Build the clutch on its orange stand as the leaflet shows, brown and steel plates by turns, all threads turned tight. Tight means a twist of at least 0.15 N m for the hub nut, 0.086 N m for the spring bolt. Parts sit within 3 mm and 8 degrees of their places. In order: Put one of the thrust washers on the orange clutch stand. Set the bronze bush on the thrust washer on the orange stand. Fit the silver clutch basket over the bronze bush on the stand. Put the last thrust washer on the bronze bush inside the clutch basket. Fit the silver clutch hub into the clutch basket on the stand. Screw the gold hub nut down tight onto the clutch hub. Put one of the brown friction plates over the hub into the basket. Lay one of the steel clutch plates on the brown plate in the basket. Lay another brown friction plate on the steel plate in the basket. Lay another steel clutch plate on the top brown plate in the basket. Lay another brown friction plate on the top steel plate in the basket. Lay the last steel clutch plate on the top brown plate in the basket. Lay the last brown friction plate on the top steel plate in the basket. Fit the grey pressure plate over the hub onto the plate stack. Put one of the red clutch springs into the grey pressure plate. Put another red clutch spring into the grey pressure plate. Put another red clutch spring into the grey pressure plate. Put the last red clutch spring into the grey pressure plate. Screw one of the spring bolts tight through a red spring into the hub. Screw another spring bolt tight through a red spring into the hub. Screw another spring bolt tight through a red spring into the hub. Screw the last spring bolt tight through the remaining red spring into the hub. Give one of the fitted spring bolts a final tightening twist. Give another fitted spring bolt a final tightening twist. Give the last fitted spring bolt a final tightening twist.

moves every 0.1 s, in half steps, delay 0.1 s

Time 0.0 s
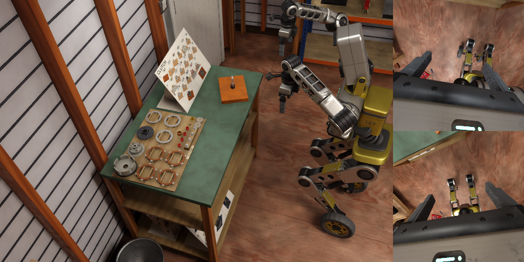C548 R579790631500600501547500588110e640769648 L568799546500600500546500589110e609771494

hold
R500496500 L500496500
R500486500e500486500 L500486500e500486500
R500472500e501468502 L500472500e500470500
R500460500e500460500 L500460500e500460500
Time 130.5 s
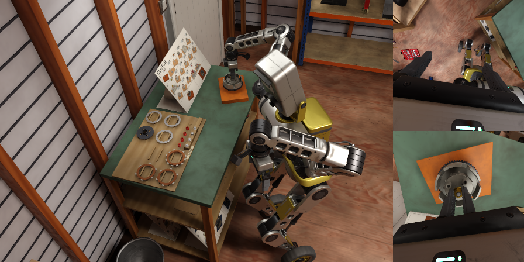C548 R514853659500600500509500400016e576771633 L524766432500600500474500596110e590739422

hold
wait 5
R500496500500500500510
R500496500500500500509
hold
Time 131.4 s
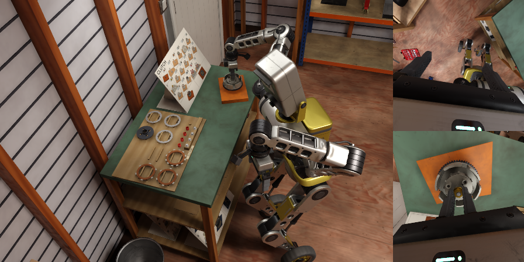C548 R513852659499600500508500400025e576771633 L524766432500600500474500596110e590739422

hold
R500502500499474498500
R500502500500428500500e507520505
R500500500500396500500
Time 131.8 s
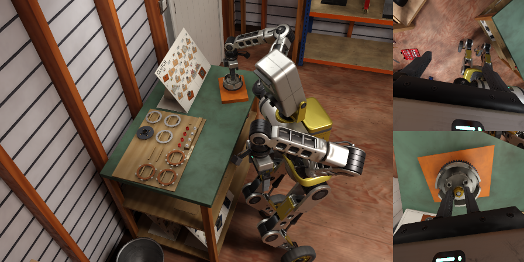C548 R513852659500600500533500406025e576773633 L524766432500600500473500596110e590739422

R500500500500386500500
R500500500500384500500
R499500498500386500500e509524504
R500500500500386500500
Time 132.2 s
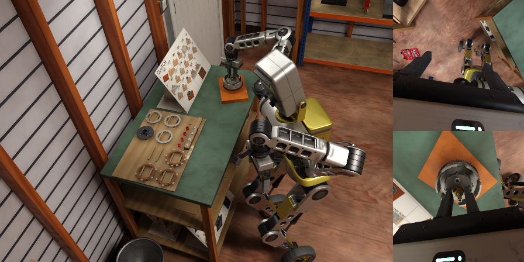C548 R513852659500600500593500464025e578778634 L524766432500600500474500596110e590739422

R500502500498386501500
R500500500498386501500
R500500500500384500500
R500500500500384500500e504516502
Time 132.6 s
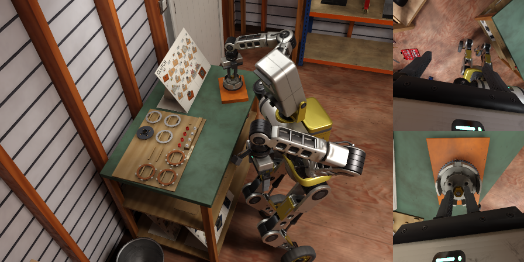C548 R514852659500600500587500549025e580781634 L524766432500600500474500596110e590739422

R500500500500386500500
R500500500500386500500
R502500499500386500500e505518501
R502500499500386500500
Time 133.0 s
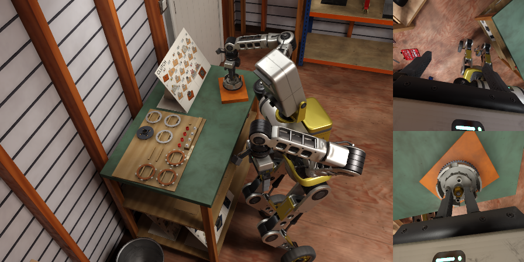C548 R514852659500600500519500598025e581785635 L524766432500600500473500596110e590739422

R500500500500386500500
R500500500500386500500
R500500500500386500500
R500500500500384500500e499516503
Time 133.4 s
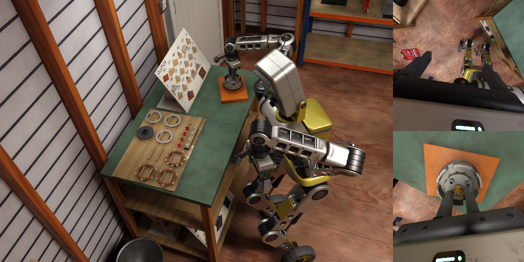C548 R514852659500600500437500578025e581786635 L524766432500600500473500596110e590739422

R500500500498384501500
R500500500498386501500
R500500500500386500500
R500500500500386500500
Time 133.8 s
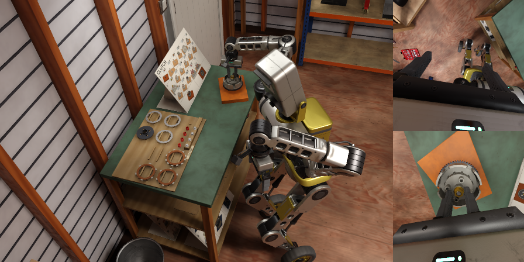C548 R514852659500600500400500501025e581789635 L524766432500600500474500596110e590739422

R500500500500386500500e501514502
R500500500500412500500
R500500500500458500500
hold
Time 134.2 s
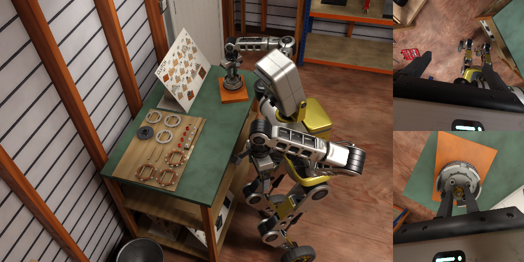C548 R514852659500600500418501443025e581791635 L524766432500600500474500596110e590739422

hold
R500500500498500501500
hold
R500500500500500500475
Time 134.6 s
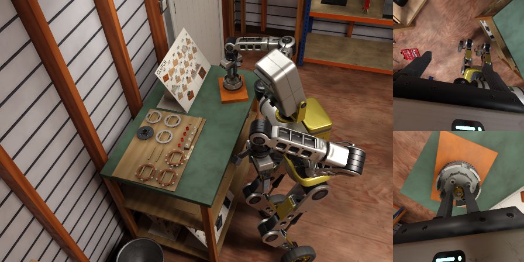C548 R514852659500600499418500443025e582791635 L524766432500600500473500596110e590739421

hold
hold
hold
R500500500500526500500
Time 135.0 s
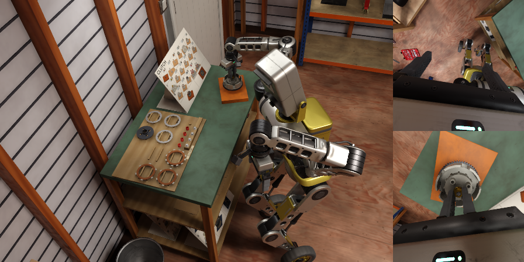C548 R514852659500600500418500443016e582791635 L524766432500600500473500596110e590739421

R500500500502572499500
R500500500502604499500
R500500500502612499500e502498499
R501500502502614499500
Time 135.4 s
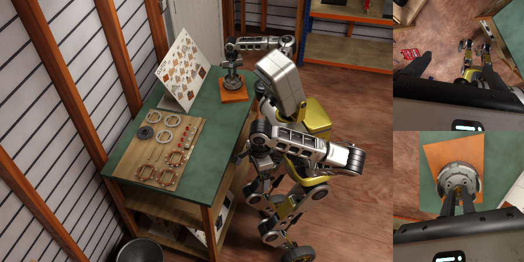C548 R513852658500600500400500507016e581789635 L524766432500600500473500596110e590739421

R501500502500616500500
R501500502499616498500
R501500502499614498500
R503500501501614497500e496492500
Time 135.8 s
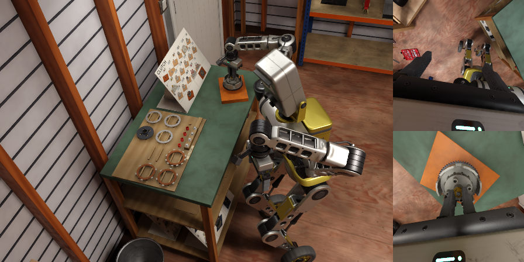C548 R513852659499600500441500581016e581787635 L524766432500600500473500596110e590739422

R503500501501614497500
R503500501501614497500
R503500501501614497500
R502500499501616497500e497490499
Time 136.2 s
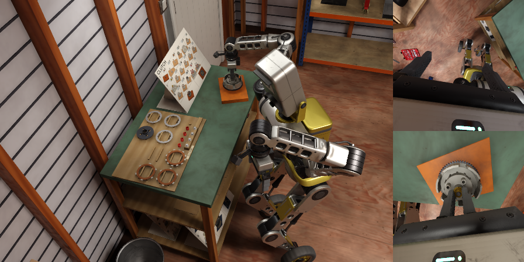C548 R513852659500600500524500597016e580784635 L524766432500600500473500596110e590739422

R502500499500616500500
R502500499500614500500
R502500499499614498500
R502500499499614498500e495484499
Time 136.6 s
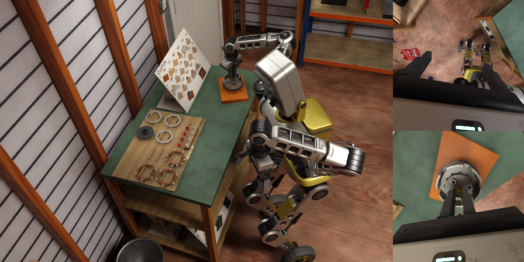C548 R513852659500600500590500544016e580781634 L524766432500600500474500596110e590739422

R502500499499614498500
R502500499501614497500e495486499
R502500499501614497500
R501500497500614500500
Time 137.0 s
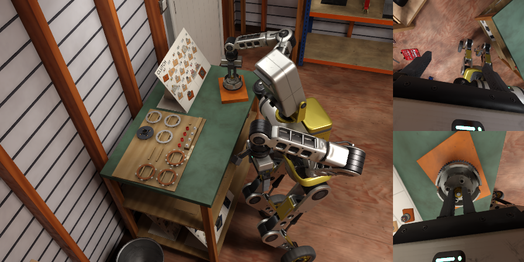C548 R514852659500600500592500460016e578778634 L524766432500600500473500596110e590739422

R499500498500616500500
R500500500500614500500e492482498
R500500500500614500500
R500500500500588500500
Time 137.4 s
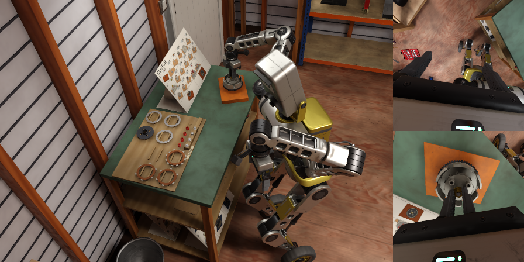C548 R514852659500600500528500404016e577773633 L524766432500600500474500596110e590739422

R500500500500542500500
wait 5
R498502501
hold
hold
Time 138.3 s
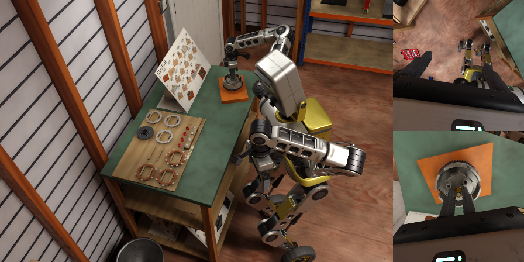C548 R514852659500600500510500400016e576772633 L525766432500600500474500596110e590739422

hold
R500502500500500500510
R500502500500500500509
hold
hold
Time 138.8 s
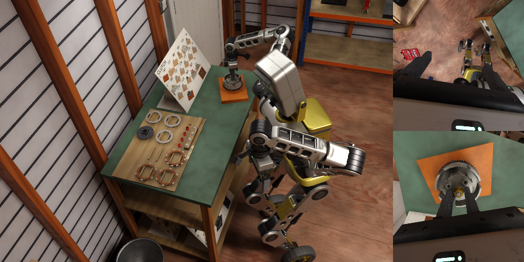C548 R514853659500600500510500400025e576772633 L524766432500600500473500596110e590739422

R500500500500488500500
R500500500500466500500
R500500500500436500500e506518503
R500500500500408500500
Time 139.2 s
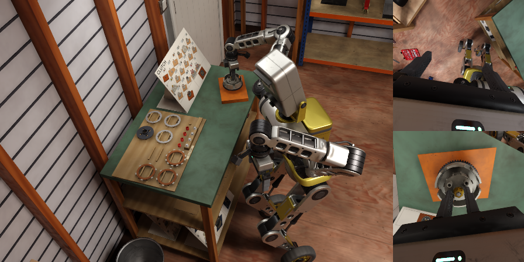C548 R514853659500600500536500407025e577774633 L524766432500600500473500596110e590739422

R500500500500390500500
R500500500500384500500
R500500500500384500500
R500500500500384500500e509524504
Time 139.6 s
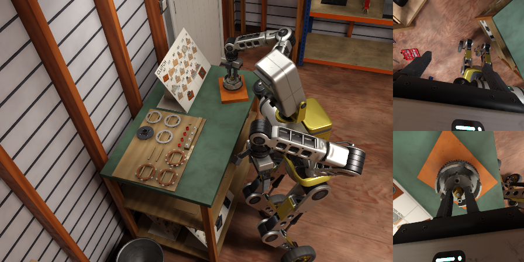C548 R514853659500600500594500466025e578778634 L524766432500600500474500596110e590739422

R500500500500384500500
R500500500500384500500
R500500500500384500500
R500500500498384501500
